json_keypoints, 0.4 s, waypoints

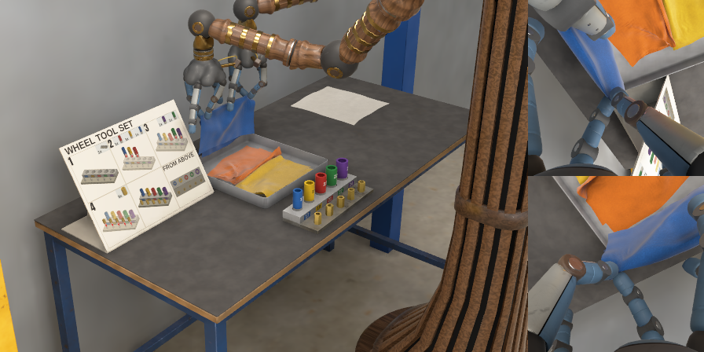R 758 88 196, 0 0 -100, 98 20 0, 0, tips 0 -9 175, 115 0 177, 0 8 173, -116 0 177. L 758 285 195, -1 0 -100, -93 -37 1, 0, tips 0 2 180, 116 0 177, 0 -13 182, -116 0 177. Base. Camera -778 1901 1166, 56 -69 -47, -78 -63 0
{"right": {"points": [758.1, 88.3, 315.7, 747.9, 86.1, 195.7, 767.5, 90.1, 195.6], "thumb": [0.0, -9.5, 174.8], "index": [115.5, 0.0, 176.5], "middle": [-0.3, 8.4, 173.0], "ring": [-115.9, 0.1, 177.0]}, "left": {"points": [758.7, 285.6, 314.8, 748.5, 281.5, 194.9, 767.1, 288.8, 194.7], "thumb": [0.0, 2.3, 180.3], "index": [115.6, 0.1, 177.0], "middle": [-0.3, -13.1, 181.7], "ring": [-116.2, -0.1, 177.0]}, "base": [0.0, 0.0, 0.000]}

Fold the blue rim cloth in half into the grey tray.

{"right": {"points": [762.4, 94.3, 315.7, 752.8, 92.6, 195.6, 772.5, 96.7, 195.7], "thumb": [0.0, 6.7, 163.7], "index": [116.0, 0.0, 176.4], "middle": [-0.3, -13.9, 156.7], "ring": [-115.8, 0.1, 177.1]}, "left": {"points": [760.2, 291.9, 314.8, 750.7, 288.4, 194.8, 769.3, 295.7, 194.8], "thumb": [0.0, -25.7, 161.8], "index": [115.7, 0.1, 176.9], "middle": [-0.4, 29.2, 150.0], "ring": [-115.8, -0.1, 177.1]}, "base": [0.0, -0.2, 0.000]}
